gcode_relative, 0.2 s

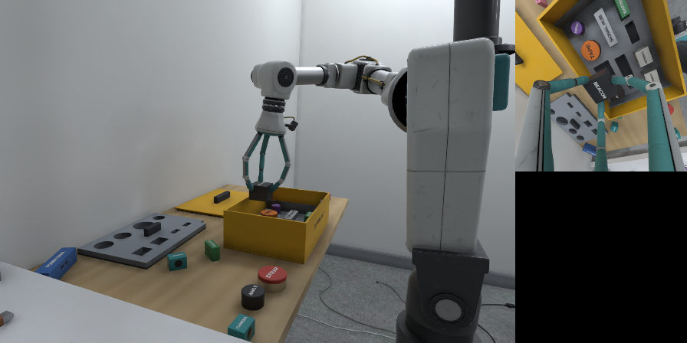R 427 -230 142, 12 1 -99, -53 84 -6, 53, tips 0 -34 199, 25 15 199, -31 18 200. Base. Camera 79 539 343, 42 -89 -19, -90 -43 2

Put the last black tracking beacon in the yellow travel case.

G91 G1 X0.5 Y-0.4 Z-8.7 A0.0 B0.0 C0.0 S38.4
